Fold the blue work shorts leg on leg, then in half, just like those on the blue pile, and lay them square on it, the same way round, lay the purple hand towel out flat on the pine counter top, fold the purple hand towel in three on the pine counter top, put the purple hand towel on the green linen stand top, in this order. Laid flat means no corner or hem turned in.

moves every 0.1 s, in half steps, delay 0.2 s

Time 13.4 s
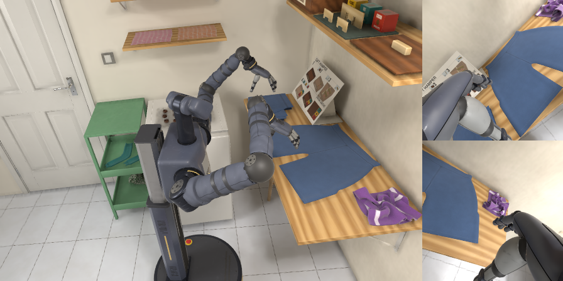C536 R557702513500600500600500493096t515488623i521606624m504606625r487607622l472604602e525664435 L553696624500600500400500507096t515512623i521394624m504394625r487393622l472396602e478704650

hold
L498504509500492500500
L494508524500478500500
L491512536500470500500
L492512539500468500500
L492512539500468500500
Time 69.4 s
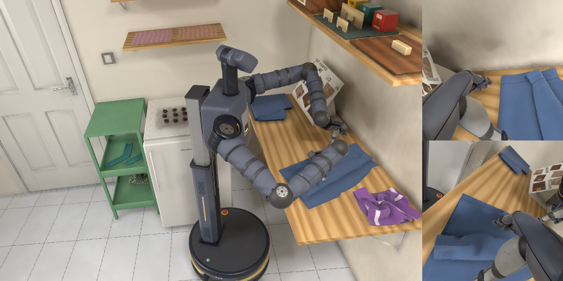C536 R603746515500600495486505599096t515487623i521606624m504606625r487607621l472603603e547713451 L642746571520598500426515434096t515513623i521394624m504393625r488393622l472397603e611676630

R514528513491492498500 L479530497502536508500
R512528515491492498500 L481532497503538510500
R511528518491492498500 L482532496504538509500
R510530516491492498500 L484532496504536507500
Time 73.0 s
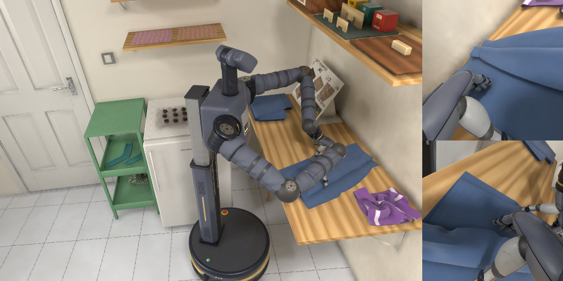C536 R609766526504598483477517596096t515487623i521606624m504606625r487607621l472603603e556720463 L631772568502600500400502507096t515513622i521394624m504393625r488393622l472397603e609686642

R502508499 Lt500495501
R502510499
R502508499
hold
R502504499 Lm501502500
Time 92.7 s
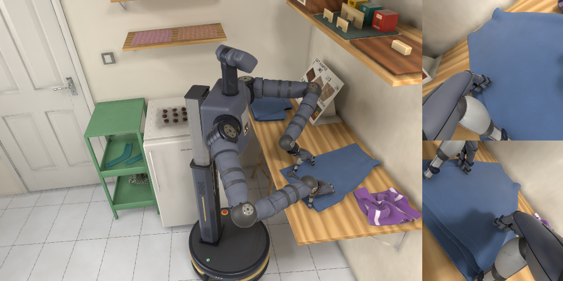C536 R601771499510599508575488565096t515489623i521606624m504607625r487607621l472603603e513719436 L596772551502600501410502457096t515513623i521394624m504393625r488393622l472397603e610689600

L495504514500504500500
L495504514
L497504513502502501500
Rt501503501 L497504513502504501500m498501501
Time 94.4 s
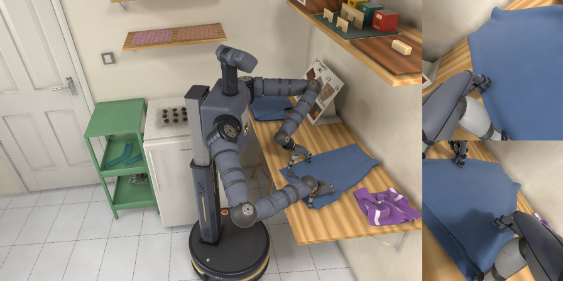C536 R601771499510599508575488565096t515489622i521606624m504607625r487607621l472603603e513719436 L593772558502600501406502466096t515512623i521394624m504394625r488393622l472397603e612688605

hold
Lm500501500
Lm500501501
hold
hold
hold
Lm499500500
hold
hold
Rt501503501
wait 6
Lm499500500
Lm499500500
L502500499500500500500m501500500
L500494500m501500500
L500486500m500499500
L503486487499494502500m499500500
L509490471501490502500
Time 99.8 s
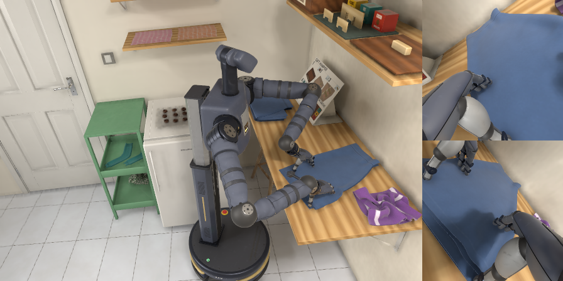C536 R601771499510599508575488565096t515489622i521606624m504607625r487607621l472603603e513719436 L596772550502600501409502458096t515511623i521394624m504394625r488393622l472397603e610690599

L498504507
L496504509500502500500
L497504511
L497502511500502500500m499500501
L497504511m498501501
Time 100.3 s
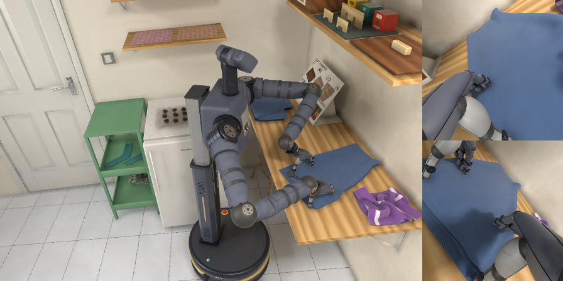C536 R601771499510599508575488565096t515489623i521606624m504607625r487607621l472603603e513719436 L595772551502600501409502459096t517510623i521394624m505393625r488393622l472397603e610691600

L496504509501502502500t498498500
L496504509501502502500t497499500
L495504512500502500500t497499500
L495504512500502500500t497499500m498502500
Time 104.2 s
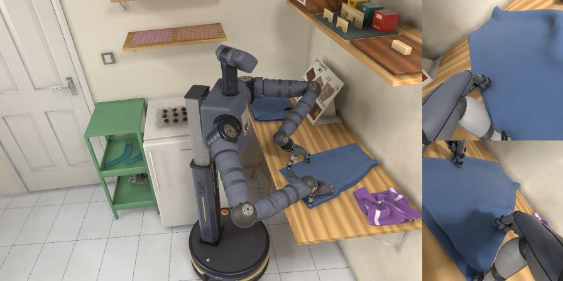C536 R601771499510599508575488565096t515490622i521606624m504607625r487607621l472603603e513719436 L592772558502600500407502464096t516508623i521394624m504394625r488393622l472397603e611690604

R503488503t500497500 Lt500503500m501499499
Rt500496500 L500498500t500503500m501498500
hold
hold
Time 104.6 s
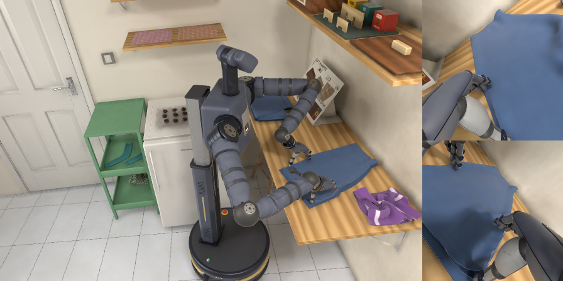C536 R603766501510599509575487565096t515490623i521606624m504607625r487607621l472603603e514719436 L593768559501600501407502464096t515510623i521394624m503395625r488393622l472397603e612688607

hold
R518482514499502502500t499510501i500495501m500495500r500494500l500496502 L514486507500502500500t501496501i500505501m500505500r500505500l500504502
R536466526495504505500 L530474511498504501500
R550466534495504505500i500494501m500495500r500494500l500496502 L540474516498506501500t500495501i500505501m500505500r500505500l500504502
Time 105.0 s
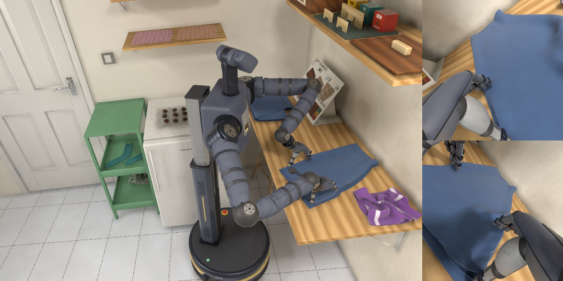C536 R603766500510599509575486565096t516488623i521606624m504607625r487607621l472603603e514719436 L593768558501600501407502464096t515512623i521394624m504394625r488393622l472397603e612687607

R556476541497504505500i500495500m500495500r500495500 L545480521500506500500t500494500i500500499m500505500r500505500e500470546
R561486542497504503500m500495500 L547486523500506500500t500495500m500505500r500505500e498472546
R563494541497504503500 L547492523500506500500i500496498e498476548
R560502540497502503500 L547498523500506500500e498484546
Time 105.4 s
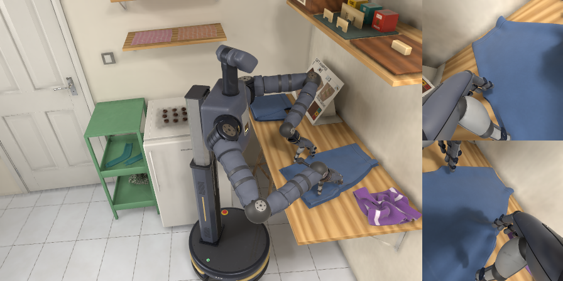C536 R612760507507600506577491563086t515498624i521598626m504600625r487599621l473596607e527720441 L601763562501600500405501468088t515505624i521405627m504400625r488400622l473404607e612682616

R556512541497502503500 L545504521500506500500e497492542
R551518536497504503500 L540512518500504500500t500497501i500492498
R543526530497504503500 L535518515500504500500t500493501i500495499m500502500
R532532520497504503500 L523524510500506500500t500501500i501497499m500501500
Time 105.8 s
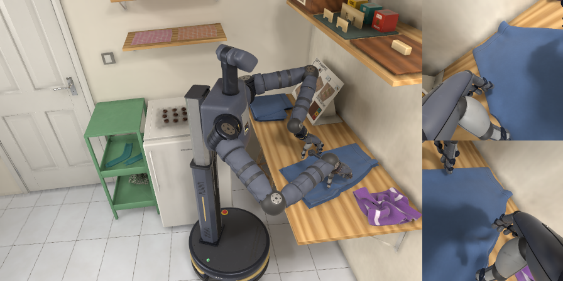C536 R625760515504600504578494562084t515498624i521596625m504597625r487598621l473596607e542721450 L611762566501600500404501472083t515502624i520405627m504403625r488403622l473404607e612678625

R520536513497504503500 L514528507500506500500
R508524506 L505518503i500502499m500499500
R502508501 L501506502i500503499
hold
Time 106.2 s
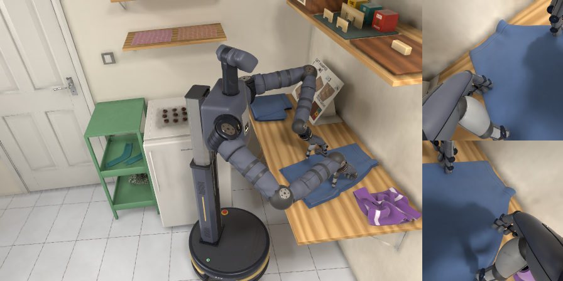C536 R633767520501600501580499559084t515498624i521596625m504597625r487598621l473596607e549723458 L617767569500600500403500476083t515501625i521401626m504404625r488403622l473404607e611680630

hold
L500500500
hold
R500504500 L500504500
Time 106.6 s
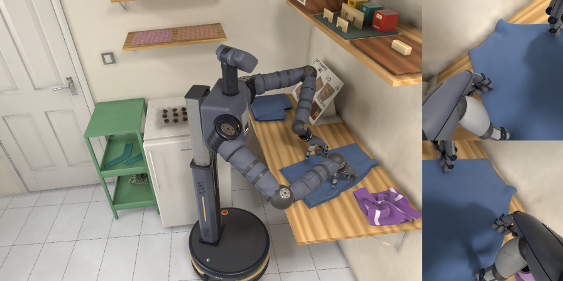C536 R633768520501600501581499559084t515498624i521596625m504597625r487598621l473596607e549724458 L617768569501600500403501476084t515503624i521404625m504404625r488403622l473404607e612681630

R500512500 L500512500
R498518501 L499518498
R498518501 L499520498
R500516500 L500518500
R500512500 L500514500
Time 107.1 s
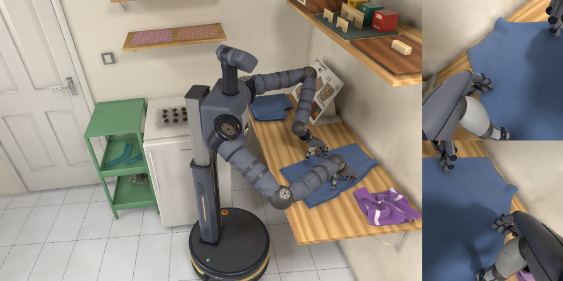C536 R633770520501600501581499559084t515498624i521596625m504597625r487598621l473596607e549725459 L617770569501600500403501476084t515503624i521404625m504404625r488403622l473404607e612682629

R500512500 L500512500
R502514499t501500501
hold
L500510500
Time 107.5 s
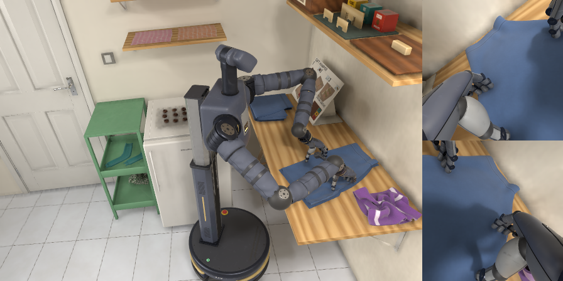C536 R633772521502600501581498559084t514498624i521596625m504597625r487598621l473596607e549726459 L617772569502600500403502476084t515503624i521404625m504404625r487403621l473404607e612684629

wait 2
R499512498t502501500 L500508500
Lt500499500
Li500499501m501500501
Ri499501500
hold
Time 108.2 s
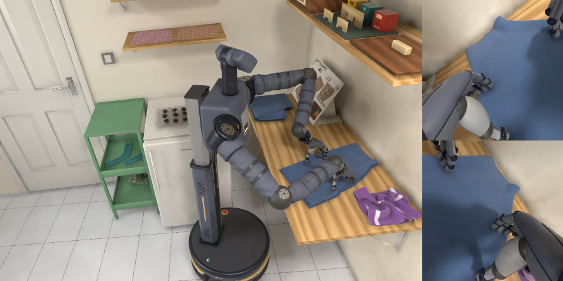C536 R633772521501600501581498559084t514497624i521596625m504596625r487598621l473596607e549726459 L617772569501600500403501476084t515503624i521404625m504404625r487403621l473404607e612684629

hold
Rt501504500i500496500m500496500r500495500l500496502 Lt500495500i500501499m500504500r500504500l500504502
Rt501505500i501495500m500495500r500494500l500495502 Lt500494500i500502499r500505500l500505502
Rt501506500i501495500m500495500r500494500l500495502 L502510499t500494500i500502499m500505500r500506500l500505502
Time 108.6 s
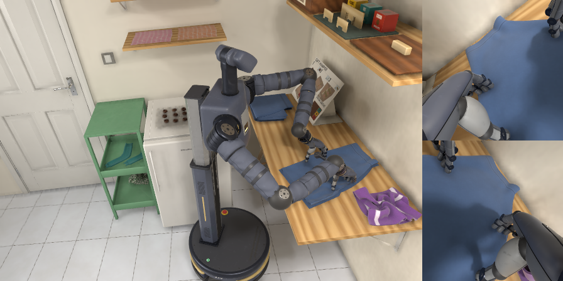C536 R633772521502600501581498559084t514497624i520597625m504596625r487597621l472596607e549726459 L617772569502600500403502476084t515503624i521404626m504404626r487403621l473404607e612684629

Rt501507500i500494500m500494500r500494500l500495501 L500510500t500493500i500505500m500505500r500506500l500505501
Rt501508500i500494500r500494500l500496500 Lt500493500i500506500m500505500r500506500l500504500
Rt500508501i500494501m500495501r500494500l500496500 Lt500492500i500506500m500505500r500506500l500504500
R501512498t500508501i500494501m500495501r500494500l500496500 Lt500492500i500506500m500505500r500506500l500504500
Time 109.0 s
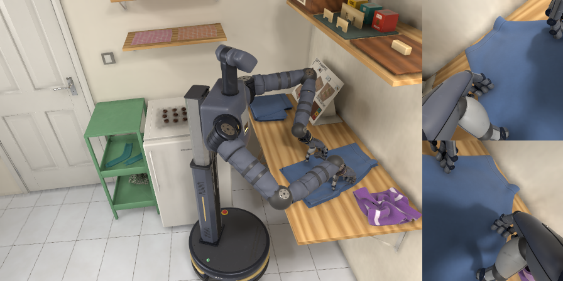C536 R633772521502600501581498559076t515500624i521591625m504592625r487589621l473587609e549726459 L617772569501600500403501476077t515499624i521407625m504407625r488409621l473413609e612684629

Ri500495500m500495501r500495500l500495500 Lt501493501i500507501m500505501r500506500l500505500
Ri500497499m500495500r500495500l500496500 Lt501492501m500505501r500505500l500504500
Ri500497500m500495500r500495500l500496500 Li500506500m500505500r500505500l500504500
Ri500495500m500495500r500495500l500496500 Li500504500m500505500r500505500l500504500
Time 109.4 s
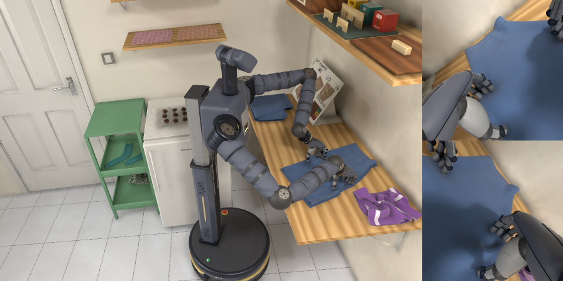C536 R633772521502600501581498559069t514503624i521586626m504588625r488582621l473581609e549726459 L617772568501600500403501476068t514495624i521412626m504411625r488416621l473419609e612684629

Ri500494500m500495500r500495500l500496500 Li500504500m500505500r500505500l500504500
Rt501502500m500495500r500496500l500496500 Li500505500m500505500r500505500l500504500
Rt501501500i500495500m500495500r500496500l500496500 Lm500505500r500505500l500504500
Ri500495500m500495500r500496500l500495500 L501508502t500499500i500505500m500505500r500505500l500505500
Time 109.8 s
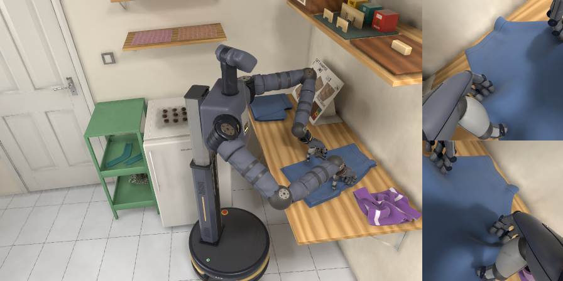C536 R633772521501600501580498559065t514503624i521582625m504584625r488575621l473577609e549726459 L617772568501600500403501476063t515494624i521415626m504415625r488421621l473423609e612684629

Ri500495500m500495500r500496500l500496500 Li500505500m500505500r500505500l500504500
Ri500495500m500495500r500496500l500495500 L500510500i500505500m500505500r500505500l500505500
Ri500495500m500495500r500496500l500495500 Li499505500m500505500r500504500l500505500
Ri500495500m500495500r500496500l500495500 Li499505500r500505500l500505500
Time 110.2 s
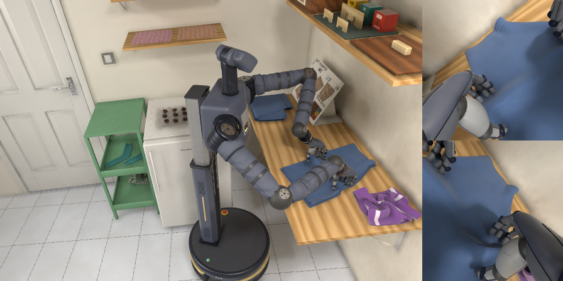C536 R633772521502600501580498559064t514501624i521579625m504581625r488570621l473571609e549726459 L617772568501600500403501476060t514495624i522420626m504420625r488427621l473429609e612684629

R498514494i500495500m500495500r500496500l500495500 Lt501498500i500505500m500505500r500505500l500505500
Ri500494500m500495500r500496500l500495500 Li500506500r500505500l500505500
R499514496499500502500m500495500r500496500l500495500 Lm500504500r500505500l500505500
Ri499494499m500495500r500496500l500495500 L499512502i499506499m500504500r500505500l500505500
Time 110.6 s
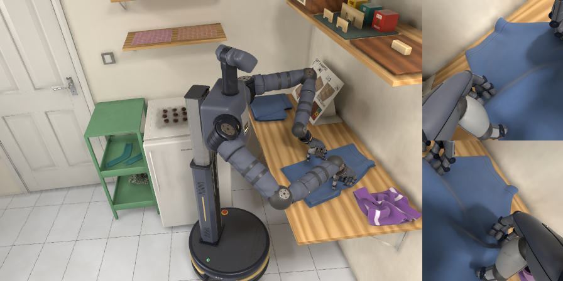C536 R633772521502600501580498559060t515501624i522576626m504577625r488565621l472564609e549726459 L617772568501600500403501476056t514495624i521424626m504424625r488432622l472436609e612684629

Ri499494499m500495500r500496500l500494500 Li499506499m500504500r500505500l500505500
R498514494i500494500m500495500r500496500l500494500 Li500506500m500504500r500506500l500506500
Rm500495500r500496500l500494500 L496510501m500504500r500506500l500506500
Ri500495500m500495500r500496500l500494500 Li500505500m500504500r500506500l500506500
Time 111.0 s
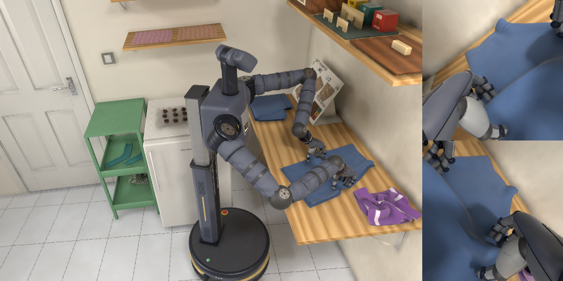C536 R633772521502600501580498560055t514501624i521571625m504572625r488560621l472557609e549726459 L617772568502600500403501476052t514495624i521428625m504428625r488437622l472442609e612684629

Ri500493499m500495500r500496500l501494500 L498512501i499506500m500504501r500506499l501506500
Rm500495500r500496500 Li499506500m500504501r500507499
Ri499494500m500495500r500496500 Li500506499m500505500r500506499
Ri499495500m500495500r500495500 Li500507500m500505500r500506500
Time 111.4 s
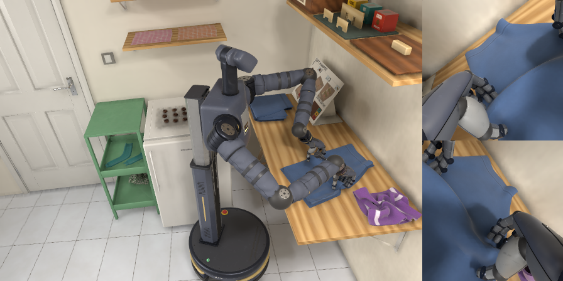C536 R633771521502600501580498560050t514502624i522567626m504567625r488555621l472550610e549726459 L617772568502600500403502476047t514495624i521432626m504433625r487443622l472450610e612684629

Ri500494500m500495500r500495500 Li500506500m500505500r500505500
Ri500493499m500495500r500495500 L497510503i499506500m500505500r500505500
Ri500493499m500495500 Li499508499m500505500
Ri499493499m499495499 Li500508499m500505500
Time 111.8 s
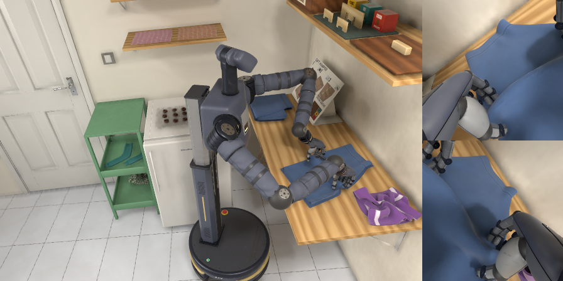C536 R633771521502600501580498560045t514502624i521562626m505563626r487549622l473548609e549726459 L617771568502600500403502476042t514495624i522438626m504438625r487450622l473451609e612684629

Ri499494500m499495500 Li500508499m500505500
Ri500494500m500495500 Li500507499m500505500r500501500
Ri500499499m500495500 Li499507499m500505500
R500514492m500494500 Li499502499m500506500
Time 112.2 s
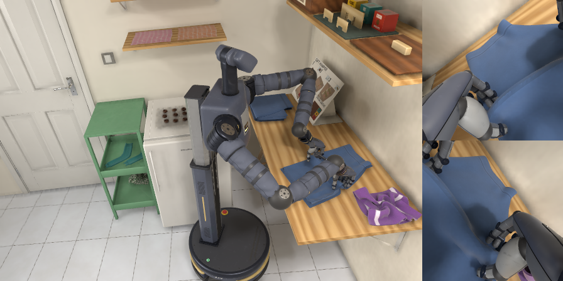C536 R633771521502600501580498560040t515503624i521557626m504558625r488547621l473548609e549726459 L617771568502600499403502476035t515494624i522444626m504444626r487453622l473451609e612684629

Rm500494500 Lm500506499
Rt501516500i500496499m500498499r500502500l500503500 Lt500488500i500502499m500501499
Rt502532497i499488497m501495497l500502500 Lt501474498i499509497m500503498
Rt503545490i498481493m501491495r500499500l499500500 Lt503460493i499517494m501507497
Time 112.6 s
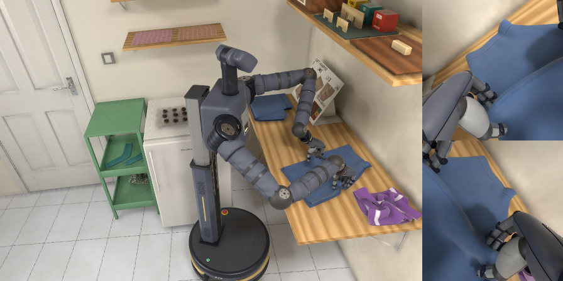C536 R633771521502600501580498560036t515503624i521556625m504553626r488547621l473549609e549726459 L617771568501600500403501476031t515494624i521447625m504449625r487454622l473451609e612684629

Rt503543486i498478491m501488495 L499512502t504455486i498522490m501511495
R501512498t503531488i496482492m500488496l500499500 Lt503463486i497520490m501511495
Rt502531488m500488496 L501510502t503464486i496520490m500512495
Rt503533487i496481490 Lt503464486
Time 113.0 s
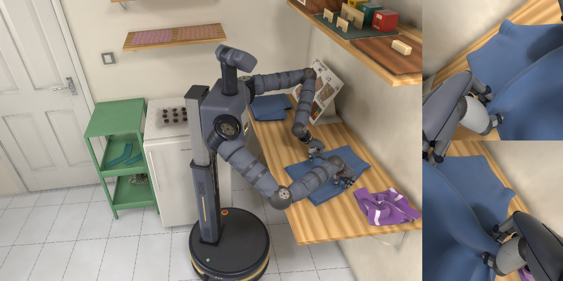C536 R633772521501600501580499559005t516528623i523547624m506548624r487547622l472549609e549725459 L617771568501600500403501476007t516474623i522453624m505452624r487453622l473451609e612684629

Rt503534486i497481490 Lt503463485
Rt503535486 Lt503462484
Lt503461484
Rt503537485
hold
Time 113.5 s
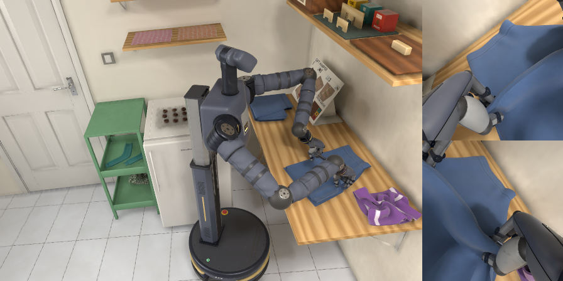C536 R633771521501600501580498560004t516527623i521546624m504547625r487547622l472549609e549726459 L617771568501600500403501476005t516474624i521454624m506453625r487453622l473451609e612684629

hold
L501510502
hold
hold
R503512495 L501512502
hold
hold
hold
L501510502
hold
hold
hold
L501512502
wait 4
L501510502
hold
hold
L501512502
hold
hold
hold
L501510502
hold
hold
hold
L501512502
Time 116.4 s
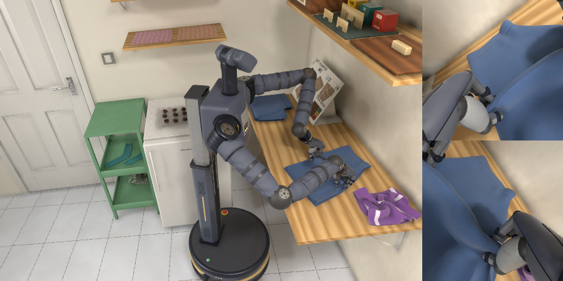C536 R633771521501600501580499560004t516528624i521547624m504547625r487547622l472549609e549725459 L617771568501600500403501476005t516473624i521453625m506453625r487453622l473451609e612684629

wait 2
R501504496 L501504502
R501496496 L501494502
R503484495 L502484501
R501472496m501489494 L501472502
R499460498 L499462502
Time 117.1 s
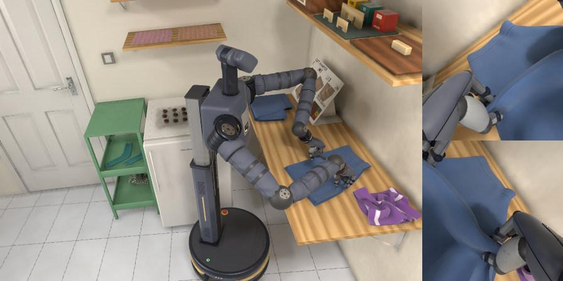C536 R633771521500600501580499560004t516528624i521547624m504547625r487547622l472549609e549725459 L617770568501600500403501476005t516472624i521453625m506453625r487453622l473451609e612683630

R500454500 L498456501
R502452499 L498454501e494466510
R499454498 L500454500e494464508
R499454498 L500456500
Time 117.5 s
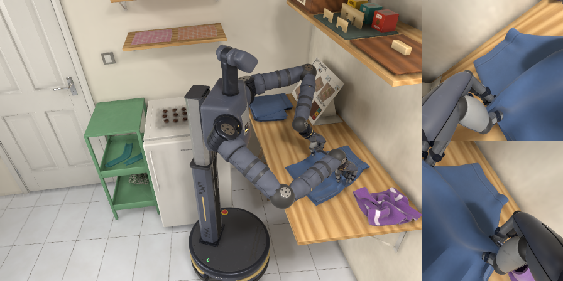C536 R633763521501600501580499559004t516528624i521547624m504547625r487547622l472549609e550722458 L617763568501600500403501476004t516472624i521453625m506453626r487453622l473451609e611679632

R500460500 L500460500
R500476500 L499476502
L501490502
hold
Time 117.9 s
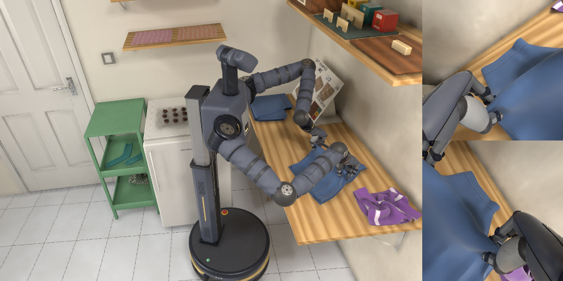C536 R633753520501600501580499559004t516528624i521547624m504547625r487547622l472549609e552718457 L617753568501600500403501476004t516472624i521453625m506453626r487453622l473451609e610673634

hold
hold
R501488502499500498500 L500490500501500498500
R502474501501500496500 L501480502503500495500
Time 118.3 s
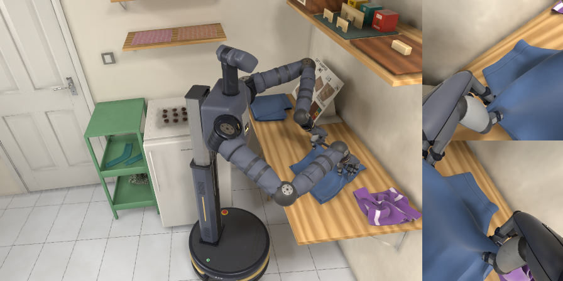C536 R633753520501600501580499559004t516528624i521547624m504547625r487547622l472549609e552718457 L617752568501600500403501476004t516472624i521453625m506453626r487453622l473451609e610672634

R504460501502500491500 L502464501504500493500
R506452500503500489500 L504452501503500489500
R506444500505500486500 L507444502504500484500e491462496
R506438500506500484500 L509440502506500484500e490460494
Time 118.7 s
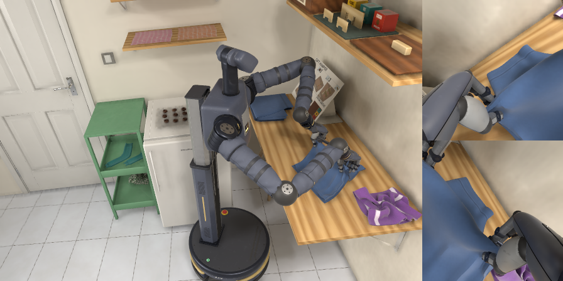C536 R634747521505600502580495559004t516528624i521547624m504547625r487547622l472549609e552717456 L618747569505600502403505476004t516472624i521453625m506452626r487453622l473451609e609670634

R508436500506500482500 L509436502506500484500e488460495
R509438502506500484500 L507436502506500484500e487460497
R507442502505500486500 L507442502506500484500
R507450502503500487500 L505450503505500486500
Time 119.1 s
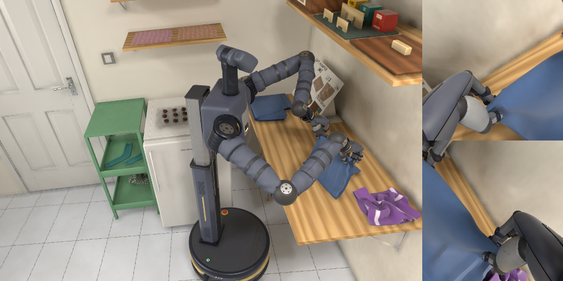C536 R636734521517598506579483559004t516528624i521547625m504547626r487547622l472549609e551714454 L620734569517598506404518476004t516472624i521453625m506452626r487453622l473451609e607662633

R504468501502500491500 L502470501
hold
hold
hold
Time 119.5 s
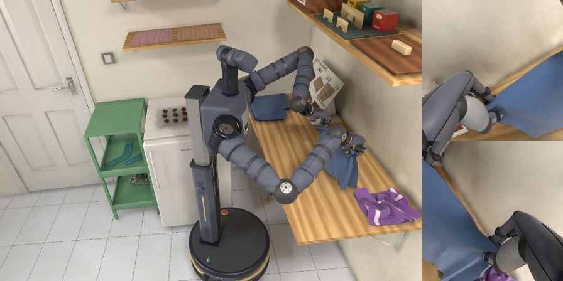C536 R638725522525597508577476558004t516528624i521547625m504548626r487547622l472549609e552711454 L621725570524597508406526477004t516472624i521452625m506452626r487452622l473451609e605656632

R500498500e499492498 L500496500
R498486501e499482496 L500486500e500484500
R498470499e499468498 L498470501e500470500
R498456499e499458498 L498456501e498458501
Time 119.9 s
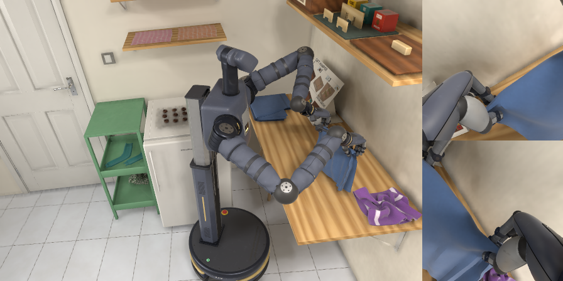C536 R638725522524597508577476558004t516528624i521547625m504548626r487547622l472549609e551711453 L622725569524597508406526477004t516472624i521452625m506452626r487452622l473451609e605656632

R500446500e502452499 L498446501e497452503
R500450500e502454499 L499450502e497454503
R500456500e500460500 L499458502e501458502
R500458500e498460501 L500458500e500458500
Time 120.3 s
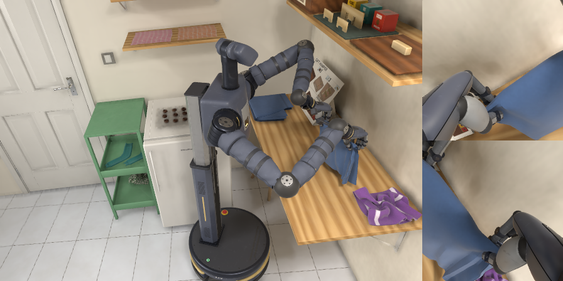C536 R638715522525597508577476558004t516528624i521547625m504548626r487547622l472549609e552702453 L622715569524597508406526477004t516472624i521452625m506452626r487452622l473451609e604648633

R500458500e499458498 L500456500e500458500
R498460501e499458498 L498458501e500460500
R498466499e498464499 L498468501e501464498
R499480498e496476499 L498482501e503474495
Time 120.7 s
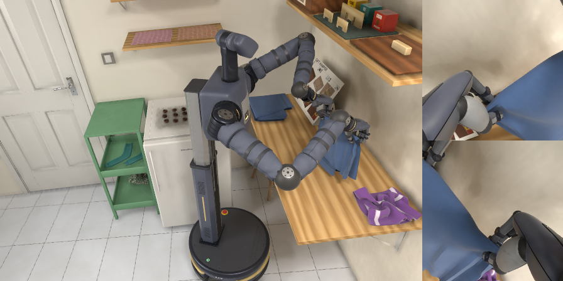C536 R638706522524597508577476558004t516528624i521547625m504548626r487547622l472549609e552693453 L622706569524597508406526477004t516472624i521452625m506452626r487452622l473451609e604638633

hold
R500502500
hold
hold
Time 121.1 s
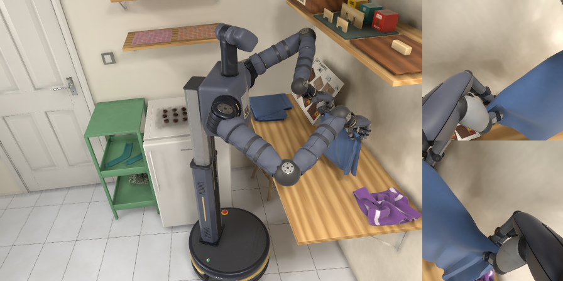C536 R638703522524597508577476558004t516528624i521547625m504548626r487547622l472549609e551688453 L622703569524597508406526477004t516472624i521452625m506452626r487452622l473451609e605633632

hold
hold
hold
hold
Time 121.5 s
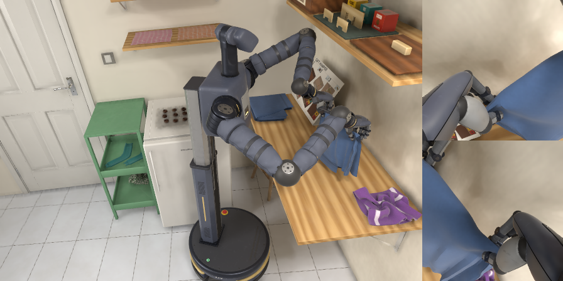C536 R638703522524597508577476558004t516528624i521547625m504548626r487547622l472549609e551688453 L622703570524597508406526477004t516472624i521452625m506452626r487452622l473451609e605633632

hold
hold
hold
hold
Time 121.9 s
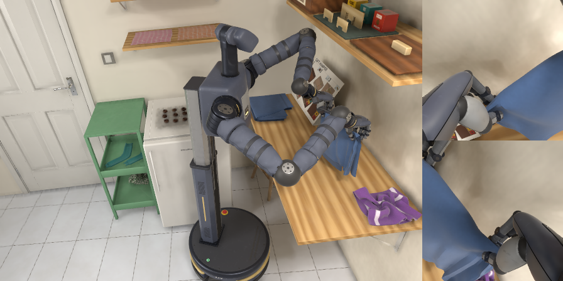C536 R638703522524597508577476558004t516528624i521547625m504548626r487547622l472549609e551688453 L622703569524597508406526477004t516472624i521452625m506452626r487452622l473451609e605633632

hold
hold
hold
hold
